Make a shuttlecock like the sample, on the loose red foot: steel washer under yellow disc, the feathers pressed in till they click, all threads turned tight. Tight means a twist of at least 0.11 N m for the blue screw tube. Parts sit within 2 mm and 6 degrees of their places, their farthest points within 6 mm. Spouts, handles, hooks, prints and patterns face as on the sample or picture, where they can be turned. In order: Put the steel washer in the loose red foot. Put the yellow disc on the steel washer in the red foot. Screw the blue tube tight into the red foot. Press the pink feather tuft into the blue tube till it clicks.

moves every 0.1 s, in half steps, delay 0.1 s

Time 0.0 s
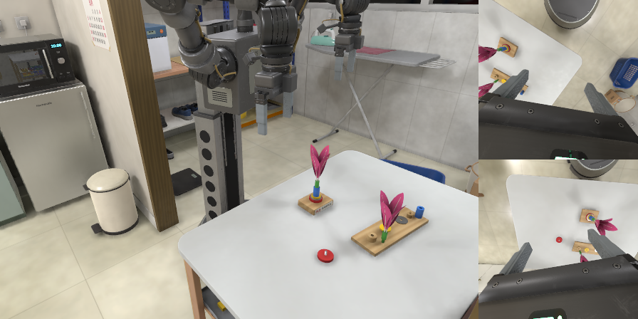C529 R517572426500600500557500582110e459494450 L582567511500600500557500582110e570480580

hold
B501500497
B502500490
R500500500 L500500500 B504500479
L498500498 B507500468
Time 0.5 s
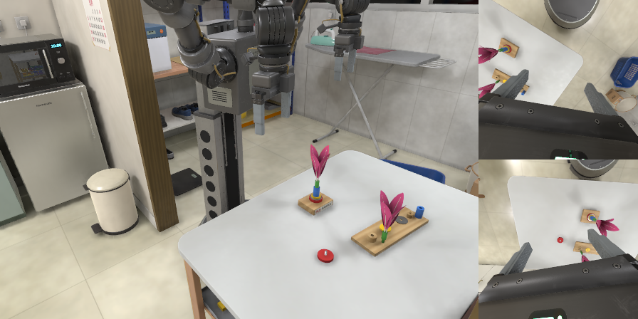C529 R514572425500600500559500581110e456494451 L581567508500600500559500581110e571480577

R496500498 B509500458
B510500451
R498500500 B512499442
R498500502 L498500500 B514499436
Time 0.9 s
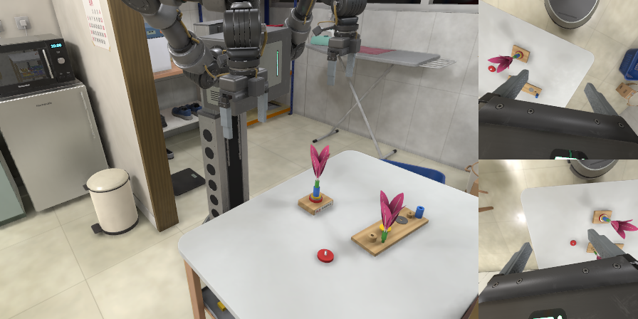C529 R494572421500600500570500571110e440494454 L572567493500600500570500571110e572480563

B516499430
B516499427
B516499424
B517499421
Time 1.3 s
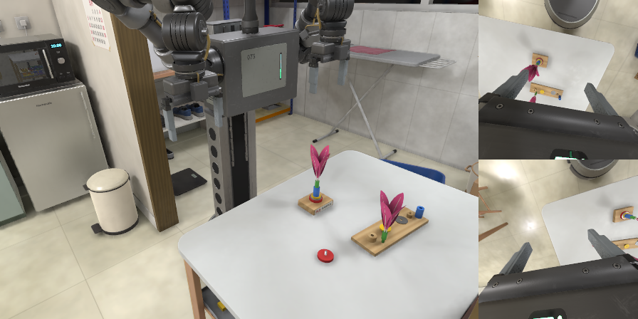C529 R463572420500600500584500554110e418494465 L555567473500600500584500554110e571480541

R498498502 B517499420
B517499421
B516499424
B516499428
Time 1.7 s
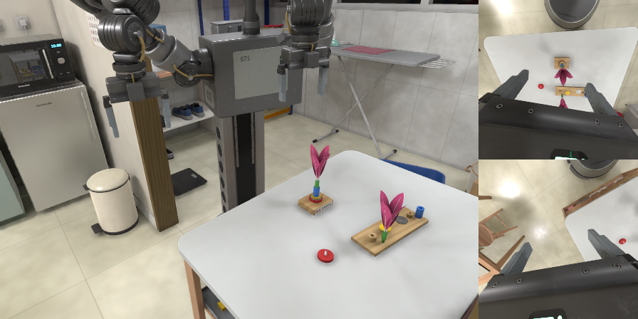C529 R430572427500600500595500532110e398494481 L533567456500600500595500532110e565480518

B515499433
B513499440
B511499446
B510499455
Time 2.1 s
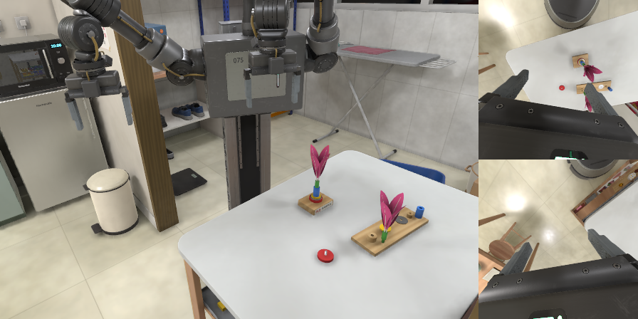C529 R407572437500600500599500514110e385494497 L513567447500600500599500514110e556480502

R502498500 B508499465
B506499474
R504500498 L504500500 B503500484
R504500498 L506498500
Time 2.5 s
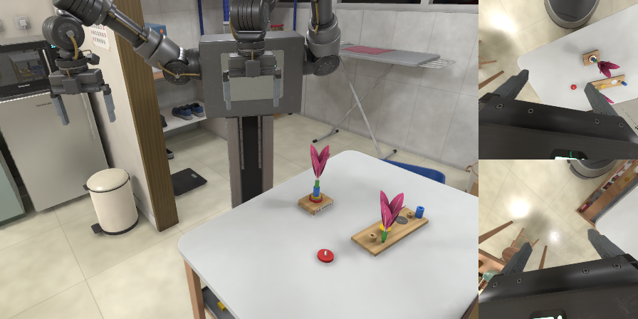C529 R397572443500600500600500505110e380494504 L503567444500600500600500505110e551480495

R504498500 L504498502
hold
hold
hold
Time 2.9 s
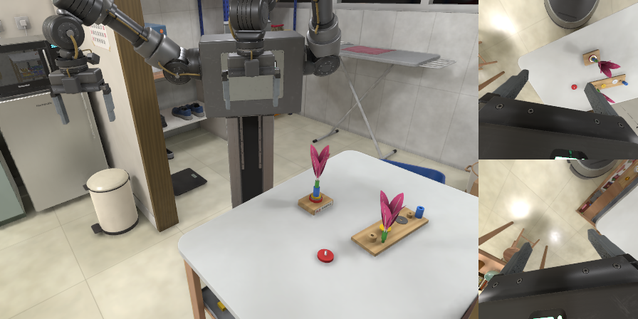C529 R397572443500600500600500505110e381494504 L504567444500600500600500505110e551480495

hold
hold
R498498502500498498500
R494498504498494496500
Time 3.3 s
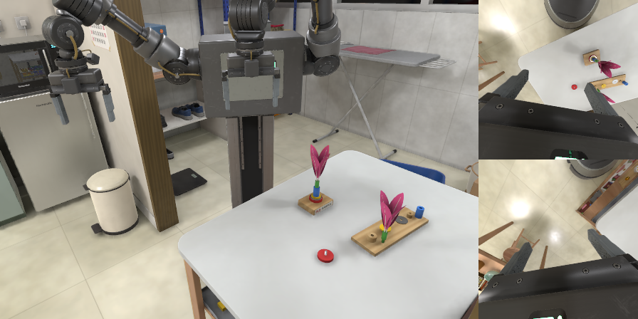C529 R397572443501600500600499506110e380494504 L504567444500600500600500505110e551480495

R489500507496490494500
R485502509495486492500
R481502513495482490500e476510530
R479504514493478489500e473512534
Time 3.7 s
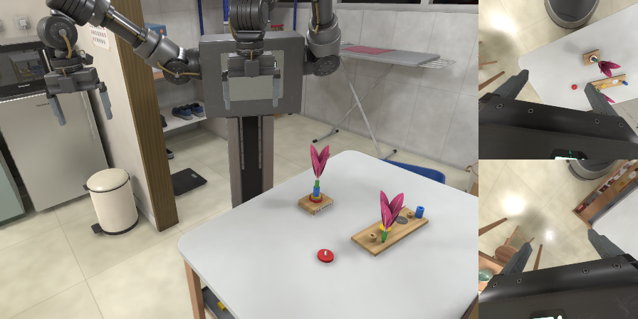C529 R394572445507600497599494516110e376497509 L504567444500600500600500505110e551480495

R481504515489474487500e467522540
R479508516487468483500e461530543
R479512516485464481500e458536545
R483516517481460481500e456542545
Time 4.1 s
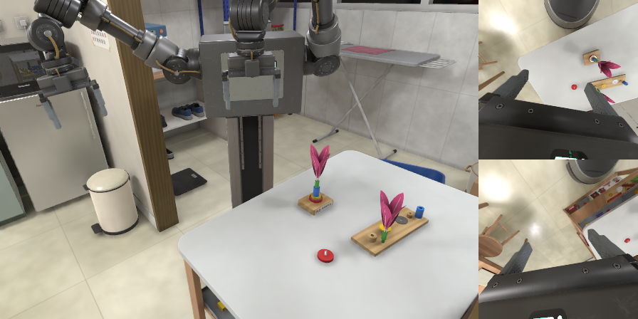C529 R389574448520598491591485539110e368503518 L504567444500600500600500505110e551480495

R489520515477456480500e454552547
R495522514473452480500e454560545
R501526510468448477500e457570541
R510530507464444477500e457578539
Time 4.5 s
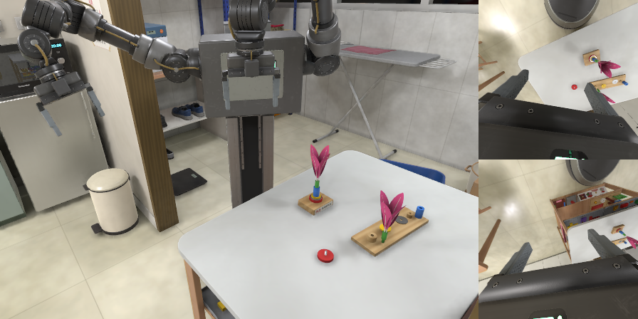C529 R388579451540590483568483571110e358516528 L504567444500600500600500505110e551480495

R520532502458442479500e462584527
R533532495451440480500
R543530487445438480500
R550528480441438481500
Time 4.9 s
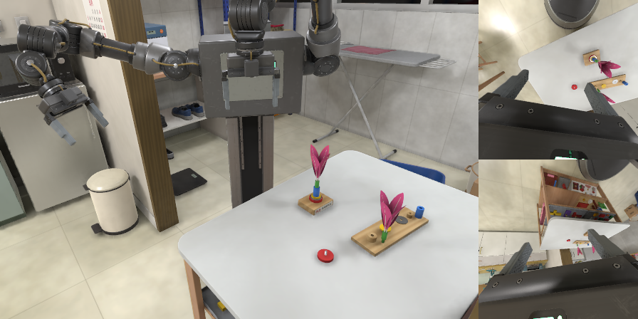C529 R394586450563574477528506596110e350535532 L504567444500600500600500505110e551480495

R556530470435440483500e481600482
R565528459431444487500e487606467
R572528447425448490500e498604454
R577528434422454494500e506598442
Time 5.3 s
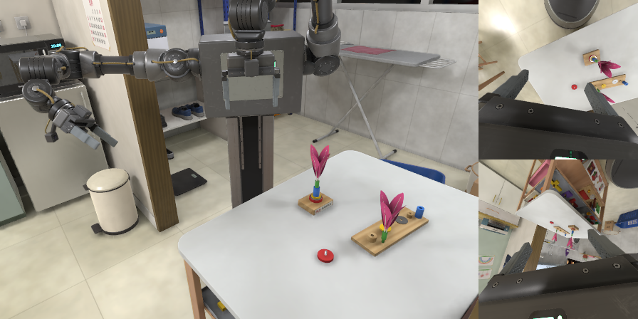C529 R408592442581554475490553584110e348557525 L504567444500600500600500505110e551480495

R586526424422458498500e518588429
R595520415419462504500e526574418
R601520412421468508500e533560412
R609514412423470512500e542546405
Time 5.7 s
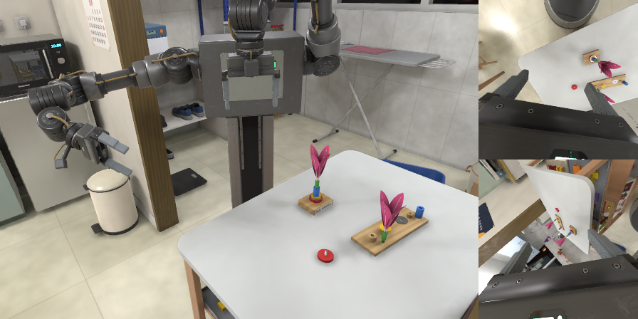C529 R428597425588539473471589535110e353574508 L504567444500600500600500505110e551480495

R615506415423472514500e548534401
R618500423424474518500e552520404
R620496431426474520500e558510404
R617488439430474523500e559494412
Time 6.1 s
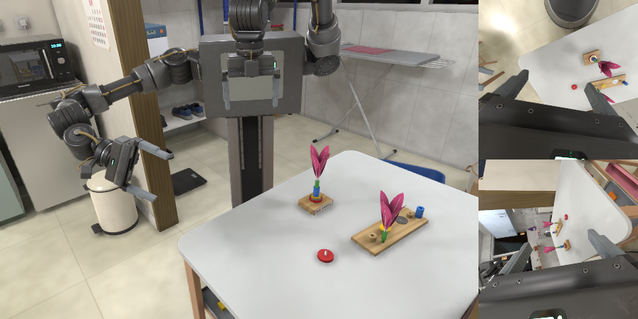C529 R454598408590534472459588475110e365579486 L504567444500600500600500505110e551480495

R614484449434476523500e561484416
R610482456436478525500e560476424
R601482464440478523500e559472432
R593482469444480524500e557472442
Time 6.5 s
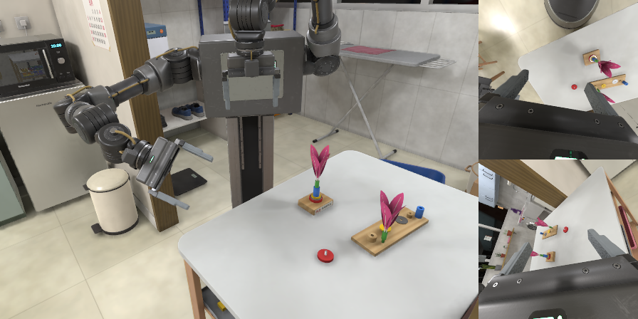C529 R479594399589537472455557431110e378574469 L504567444500600500600500505110e551480495

R582484474448482522500e552466450
R572484480452484520500e547466458
R561482485458486519500e543470465
R551486488467488517500e538470471
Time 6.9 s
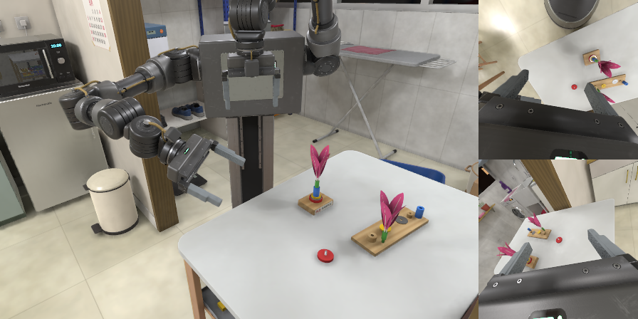C529 R495590394587540470459521411110e389567459 L504567444500600500600500505110e551480495

R541488491473490514500e532474476
R531490494477492510500e523480482
R520494496483494507500
R512498497492498505500
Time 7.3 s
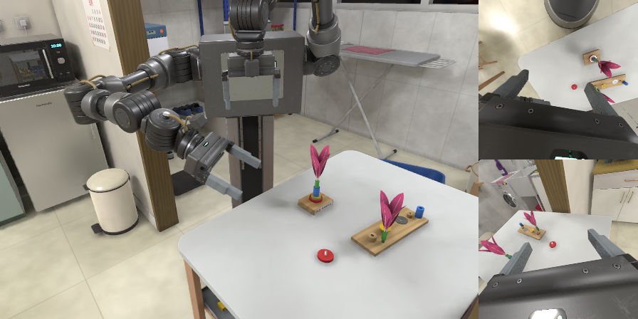C529 R502588392585542468465501406110e395562455 L504567444500600500600500505110e551480495

R504498498498500502500
hold
hold
hold
L526508500500494500460
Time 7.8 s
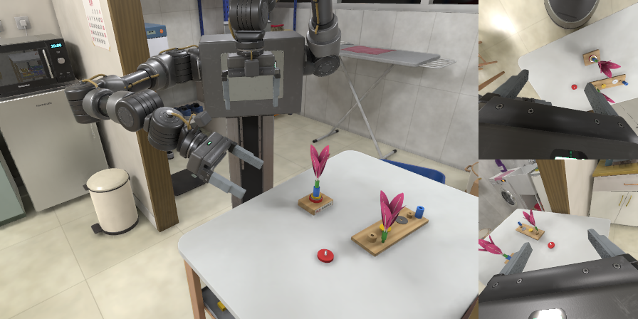C529 R503588392585542468465500406110e395562455 L504567444500600500600500505110e551480495

L556518500500486500460
L582528498500482500460
L595538495500480500460e576502478
L599546494500476500464e591514463
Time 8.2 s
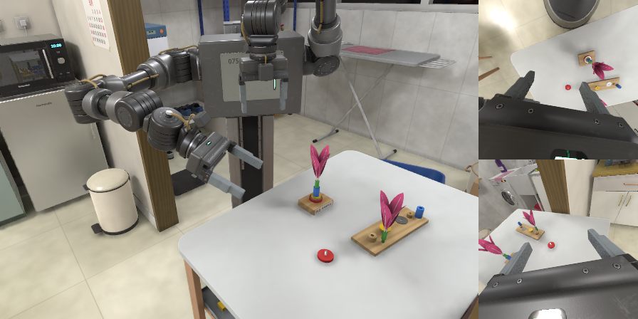C529 R503588392585542468465500406110e395562455 L517571444500600500599500515074e563480493

R500502500 L599550492500472500500e593524461
L597552490500468500500e593532461
L595554487500464500500e593542459
L593556487500458498500e596554455
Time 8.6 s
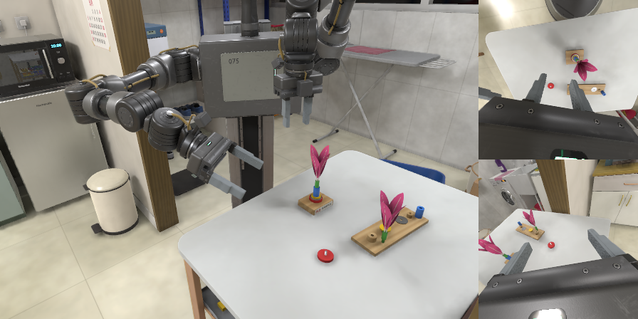C529 R503588392585542468465500406110e395562455 L538582442499600500593501537045e584486484

L593558487500454498500e595562459
L589562485500452500500e591566465
L588564483500448500500e589574471
L586564483500448498500e580576476
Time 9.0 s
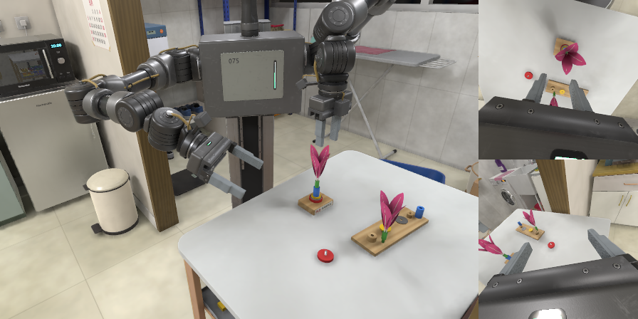C529 R503588392585542468465500406110e395562455 L558596439499600500575500567045e604501476

L584566480500450498500e578580482
L584568480500450500500e571576487
L582568480500454500500e565576493
L582572480498456500500e556574496
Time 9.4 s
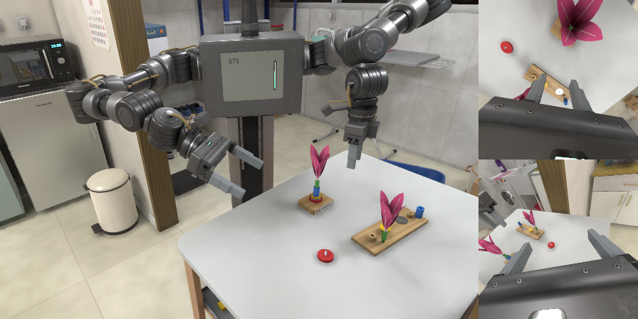C529 R503588392585542468465500406110e395562455 L576610435499600500545500589045e620518474

L580574478498460500500
L574574476498466500500e540566501
L574576476500470498500e536574499
L570578475500476498500e526566498
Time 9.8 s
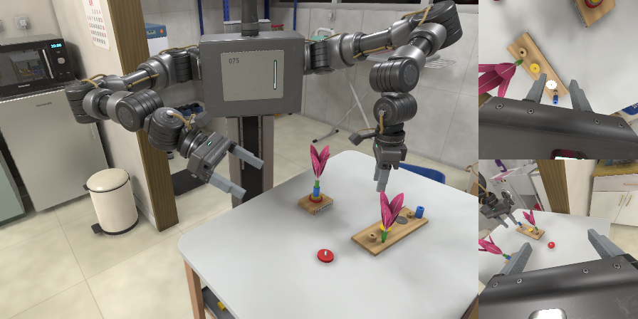C529 R503588392585542468465500406110e395562455 L593627430499600500518500598045e630534474

L566578477500478500500
L552566482498482500500
L533548487498486500500
L517524493498492500500
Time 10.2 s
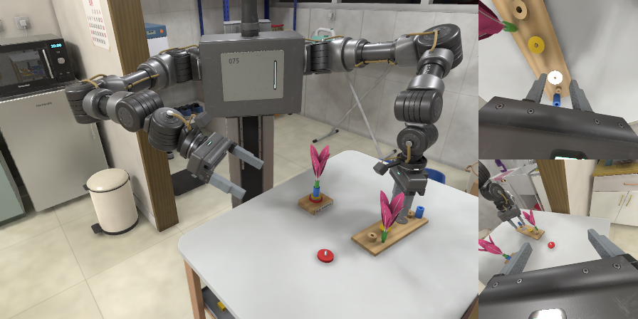C529 R503589392585542468465500406110e395562455 L606642426500600500502500600045e632544473

L504506496
hold
hold
hold
hold
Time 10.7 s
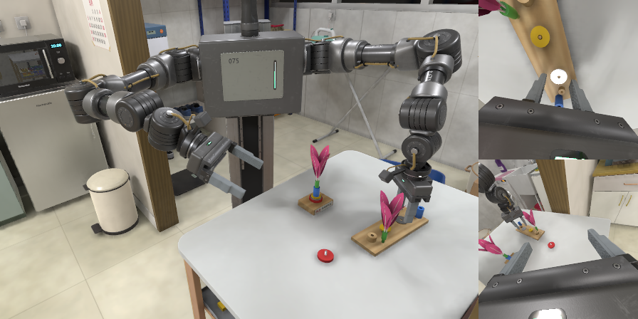C529 R503588392585542468465500406110e395562455 L607644425500600500500500600045e633545473

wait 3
L498502500
L498504500
L498508500
L500508500
L500508500
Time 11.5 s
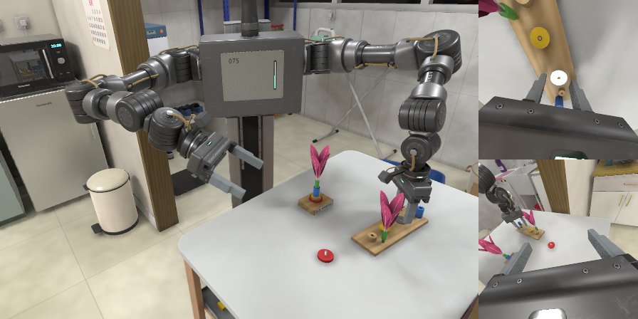C529 R503588392585542468465500406110e395562455 L607645425500600500500500600045e632545473

L500510500
L500510500
L500508500
L500508500
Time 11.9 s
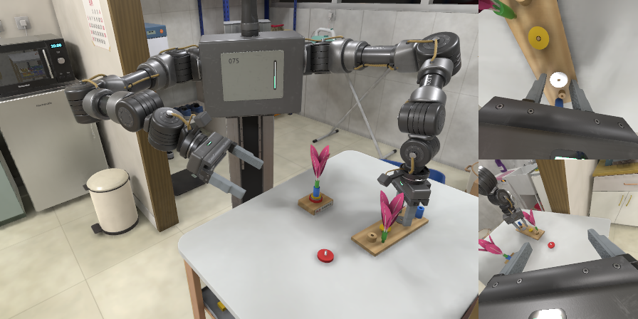C529 R503588392585542468465500406110e395562455 L607647425500600500500500600045e632547472

L500508500
L500508500e502512500
L500508502e506518502
L500500500e500498500
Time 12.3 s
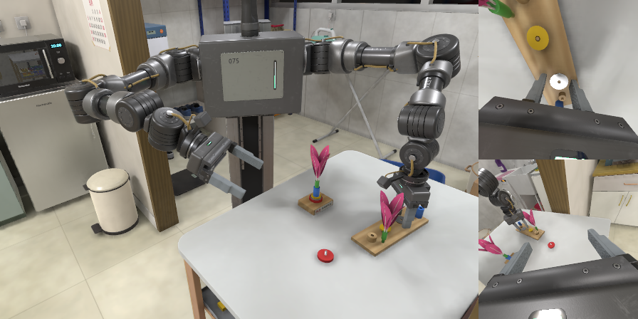C529 R503588392585542468465500406110e395562455 L607648425500600500500500600045e632549472

hold
hold
hold
hold
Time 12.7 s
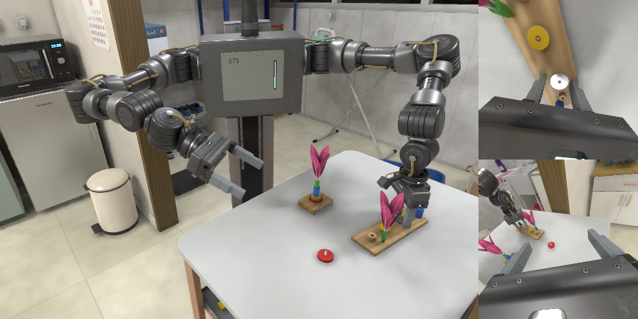C529 R503588392585542468465500406110e395562455 L607648425500600500500500600045e632548472

hold
L498500502500500500460
L498498502500500500460
L500498500500500500460
hold
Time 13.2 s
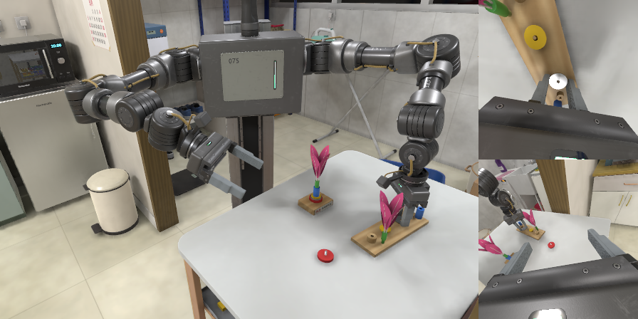C529 R503588392585542468465500406110e395562455 L607648425500600500500500600033e632548472

hold
hold
hold
hold
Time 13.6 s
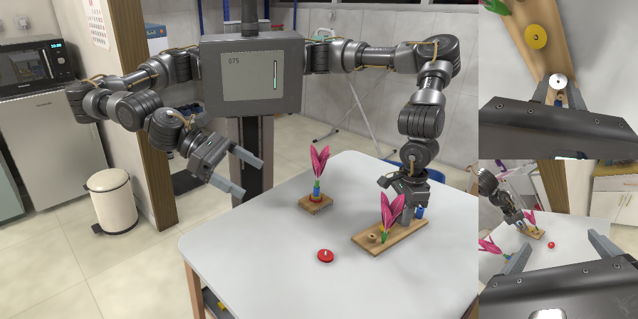C529 R503588392585542468465500406110e395562455 L607648425500600500500500600033e632548472

hold
hold
L500492500
L498482502
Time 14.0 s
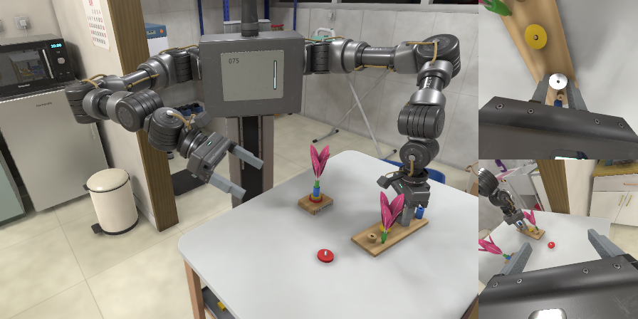C529 R503588392585542468465500406110e395562455 L607648425500600500500500600033e632547472

L490466505500498500500
L479452510
L461438517500498500500
L442428520500498500500
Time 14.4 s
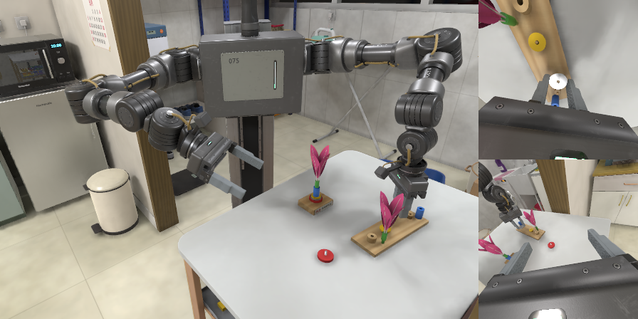C529 R503588392585542468465500406110e395562455 L602638427500600499499501600033e632542474

L428426518502496500500
L423432514502496500500
L417440506502496500500
L412448499500496500500e444462474
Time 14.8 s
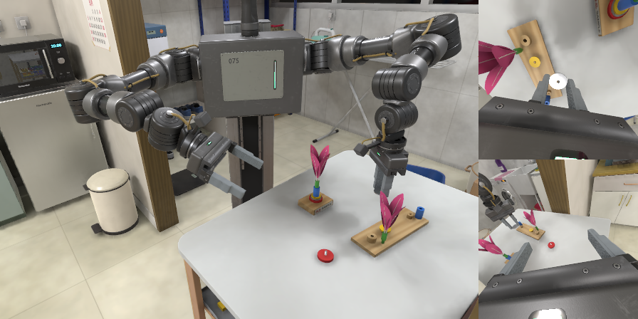C529 R503588392585542468465500406110e395562455 L586623430500600500496500600033e626533471

L409460487500496500500e434468469
L406474475500494500500
L411492459500494500500
L416510447500494500500
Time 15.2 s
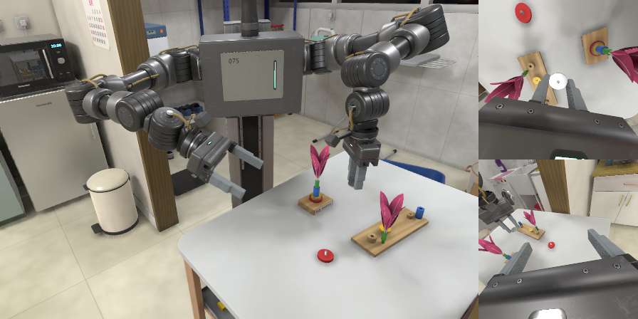C529 R503588392585542468465500406110e395562455 L566617425500600500492500600033e610528463

L425528438500496502500
L437542433500496502500
L449554428498496500500
L459560429498496500500
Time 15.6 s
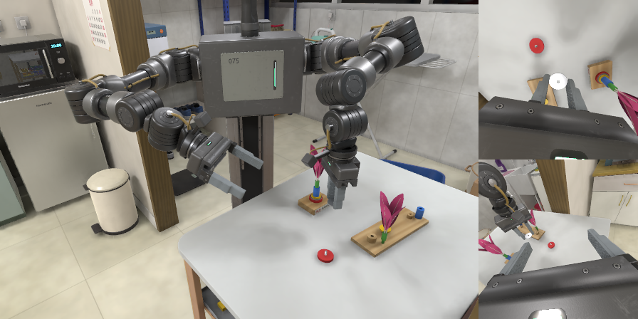C529 R503588392585542468465500406110e395562455 L552625410500600501488499599033e590536454

L469570431
L479572436498498500500
L488564453498498500500
L496550472498498500500
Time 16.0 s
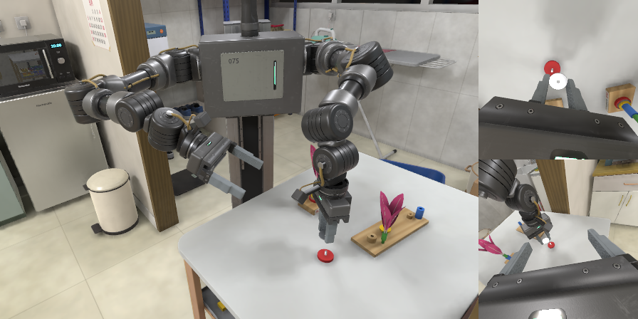C529 R503589392585542468465500406110e395562455 L546640398500600501486499599033e573550450

L501528488
L502510496
hold
hold
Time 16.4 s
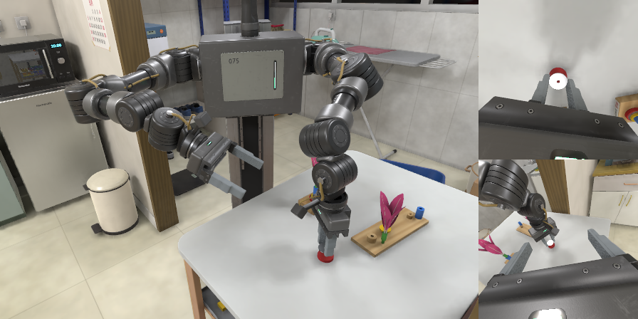C529 R503588392585542468465500406110e395562455 L546644396500600500486500599033e571553450

hold
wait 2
L502500502
hold
hold
